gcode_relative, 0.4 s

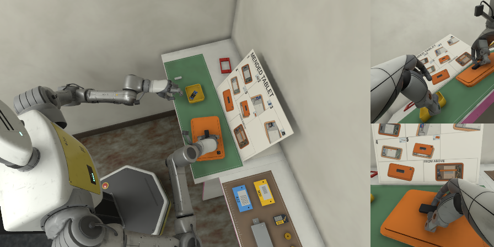R 608 -23 15, 24 56 -79, 91 -42 -3, 6, tips 17 36 121, 19 68 122, 7 48 68, -11 47 60. L 572 205 87, 56 -37 -74, -63 40 -67, 23, tips 15 -24 122, 17 -78 124, 7 -47 80, -11 -43 71. Base. Camera 373 -367 1075, 15 39 -91, 88 -47 -6

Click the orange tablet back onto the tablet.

T1 G91 G1 X0.7 Y0.1 Z11.1 A0.0 B0.0 C0.0 S0.0
T2 G91 G1 X0.9 Y0.1 Z-0.6 A0.0 B0.0 C0.0 S22.4
